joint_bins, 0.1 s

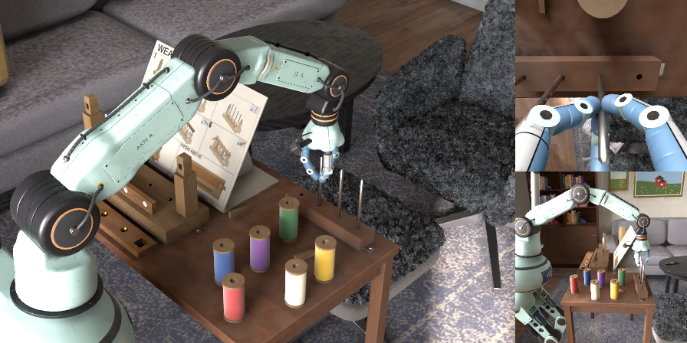R joints 2 50 62 1 60 -63, 628 -22 127, 0 0 -100, 49 87 0, 3, tips 0 -9 147, 9 4 148, -9 4 148. Torso joints 268. Base. Camera -518 -1058 1229, 55 60 -58, 74 -68 0

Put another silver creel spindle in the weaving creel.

128 126 127 128 132 128 0 128 128 128 128 128 128 128 128 128 128 128 128 128
